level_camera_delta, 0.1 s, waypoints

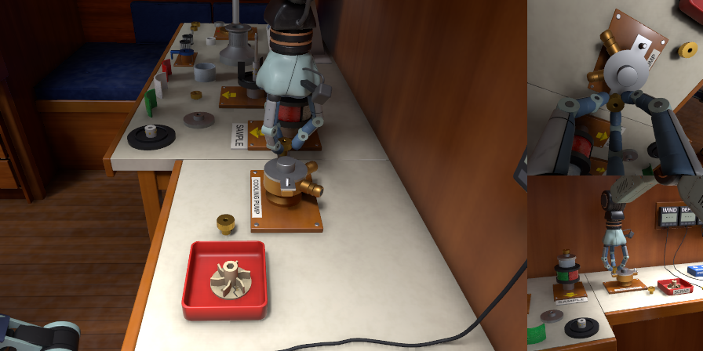R 41 318 568, 0 100 0, -100 0 6, 22, tips 0 -19 147, 17 9 147, -16 10 147. Camera 410, 1 56 83, 100 -2 0

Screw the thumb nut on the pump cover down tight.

R500500499500570500484t500511496i485493493m512492493
